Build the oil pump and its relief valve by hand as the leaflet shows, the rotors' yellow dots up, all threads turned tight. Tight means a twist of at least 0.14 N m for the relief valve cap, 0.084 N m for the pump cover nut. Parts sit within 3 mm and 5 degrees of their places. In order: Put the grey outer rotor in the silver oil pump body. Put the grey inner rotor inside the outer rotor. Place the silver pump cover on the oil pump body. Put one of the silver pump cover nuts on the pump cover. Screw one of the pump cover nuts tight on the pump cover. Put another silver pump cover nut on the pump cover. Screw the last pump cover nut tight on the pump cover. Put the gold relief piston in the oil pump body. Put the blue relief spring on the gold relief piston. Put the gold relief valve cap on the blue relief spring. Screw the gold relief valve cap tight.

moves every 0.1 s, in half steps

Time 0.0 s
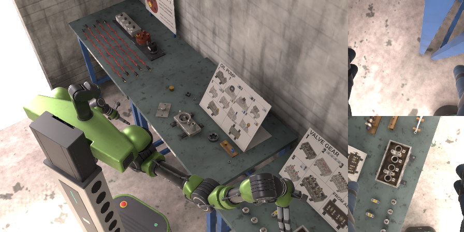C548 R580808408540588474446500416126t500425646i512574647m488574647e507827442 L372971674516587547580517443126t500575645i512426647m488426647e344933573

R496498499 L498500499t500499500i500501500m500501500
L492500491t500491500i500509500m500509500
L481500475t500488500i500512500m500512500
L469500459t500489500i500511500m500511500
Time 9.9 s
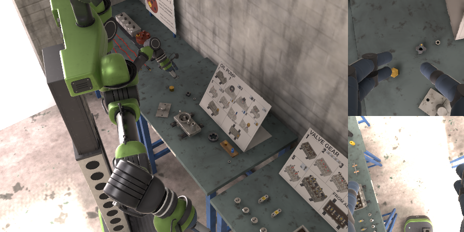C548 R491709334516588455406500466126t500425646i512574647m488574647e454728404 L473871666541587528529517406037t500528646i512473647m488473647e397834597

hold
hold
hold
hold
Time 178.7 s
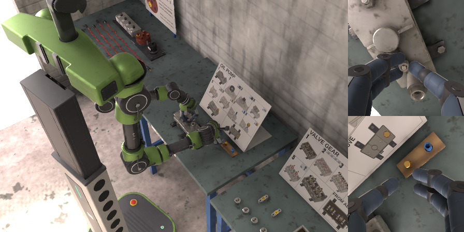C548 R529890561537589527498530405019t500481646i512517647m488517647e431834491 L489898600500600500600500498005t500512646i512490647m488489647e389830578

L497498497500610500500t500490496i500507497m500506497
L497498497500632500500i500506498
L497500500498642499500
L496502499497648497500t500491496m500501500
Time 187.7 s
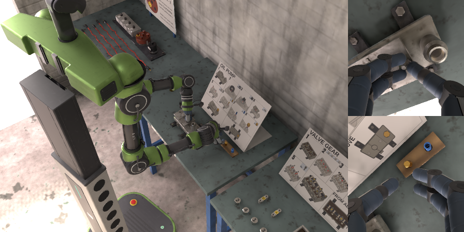C548 R529890561537589527498530405019t500481646i512517647m488517647e431834491 L488898600501600502487502401000t500510645i512492646m488494645e410818589

L495500503500650497500
L495500503503650497500
L495500503505650497500i500503499
L495500503507648498500
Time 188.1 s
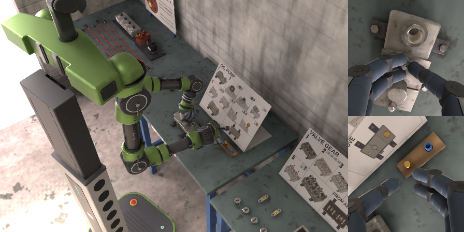C548 R529890561537589527498530405019t500481646i512517647m488517647e431834491 L488898600505600501420504440001t500511645i512493645m488494645e422809589

L496498505508648499500
L497498503507648504500
L499500504506650508500
L500500506505650510500
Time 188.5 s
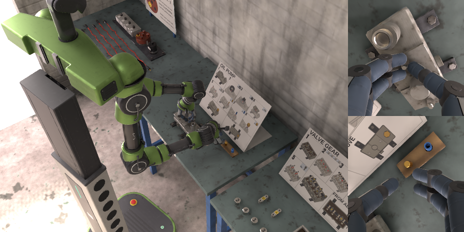C548 R529890561537589527498530405019t500481646i512517647m488517647e431834491 L488898600504600500401504515001t500511645i512492646m488494645e424808584

L502500504505650510500
L502498504505650507500
L502498504505650504500
L503498503504650501500
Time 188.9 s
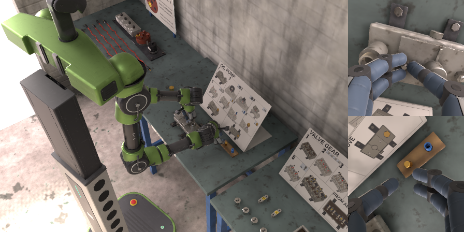C548 R529890561537589527498530405019t500481646i512517647m488517647e431834491 L488898601500600498442501581000t500510644i512492646m488493645e418814578

L503500503503650500500
L502502501504650498500t500496499i500501499m500498501
L503500500504650498500
L501500498503650497500
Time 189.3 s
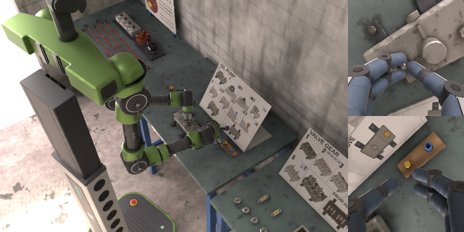C548 R529890561537589527498530405019t500481646i512517647m488517647e431834491 L488898601499600499518502598001t500510645i512491646m488492645e403824575

L501500498503650497500t500494498i500503499m500501500
L501500498501644496500
L500500497501638496500t500492497i500504498m500503499
L501500498502616494500
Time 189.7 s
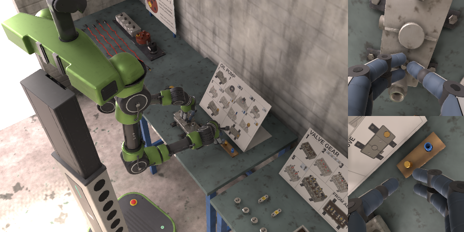C548 R529890561537589527498530405019t500481646i512517647m488517647e431834491 L489898601498600499582502558000t500510645i512492645m488493645e392829576

L500500500502576494500
hold
L497500500500516497500t500495498i500504499m500502499
Lt500497499i500502500m500501500
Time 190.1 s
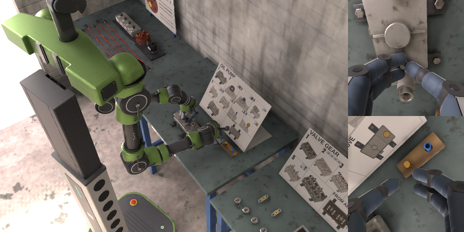C548 R529890561537589527498530405019t500481646i512517647m488517647e431834491 L489898601500600500593500537000t500508644i512492645m488492645e389830577

hold
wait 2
L497502500500498500500
L497502500500490500500t500501500i500498500m500498500
L494502500500458500500t500506501i500495501m500495501
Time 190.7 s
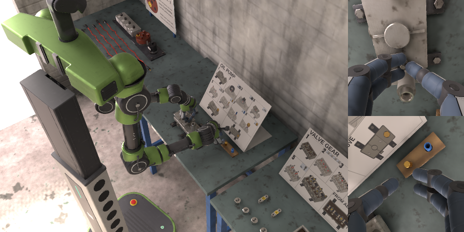C548 R529890561537589527498530405019t500481646i512517647m488517647e431834491 L489898601500600500593500536000t500508644i512491646m488492646e389830577

L494500500500422500500t500508501i500494501m500493501
L494492500500390500500t500507501i500494501m500493501
L497480503501372498500t500505501
L500476503504364498500t500502500i500498500m500499500
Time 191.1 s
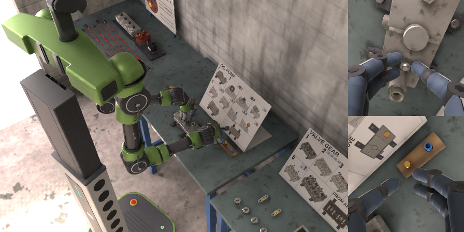C548 R529890561537589527498530405019t500481646i512517647m488517647e431834491 L488898601499600499572502569013t500516645i512486646m488485647e393828576

L500482503504360498500t500500499
L499490502504360498500t500499500
L497494500503360500500
L496496502503360500500
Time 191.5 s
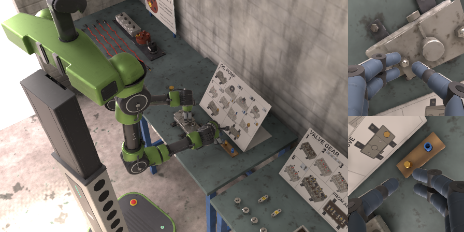C548 R529890561537589527498530405019t500481646i512517647m488517647e431834491 L488896601500600499496501600014t500516645i512485646m488485647e404823575

L496496502502360501500
L494496500500360500500
L493496499501360498500
L493496499501360496500
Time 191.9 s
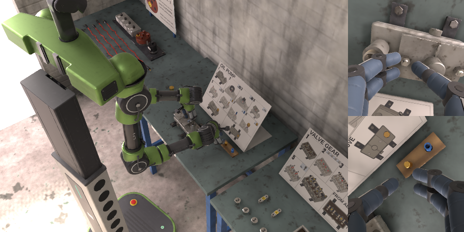C548 R529890561537589527498530405019t500481646i512517647m488517647e431834491 L488896601502600499429502570014t500516646i512485646m488485647e417815578

L493496499500360494500
L493504499498360493500
L493516499495364493500
L493516499495394496500
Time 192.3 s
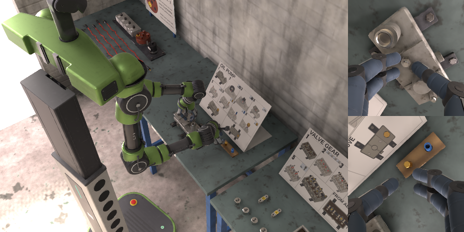C548 R529890561537589527498530405019t500481646i512517647m488517647e431834491 L488897600505600501400505503014t500516646i512485646m488485647e423810583

L494510500497434497500
hold
L496500499
hold
